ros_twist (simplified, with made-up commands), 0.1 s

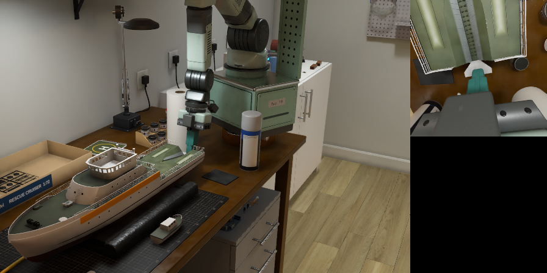R 320 91 62, 19 8 -98, 41 -91 0, 0. Camera 1101 1234 641, -55 -75 -36, -81 58 2

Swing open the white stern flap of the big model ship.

twist: {linear: {x: -0.008, y: 0.027, z: 0.095}, angular: {x: -0.01, y: 0.06, z: -0.36}}
gripper: {position: 0.000}
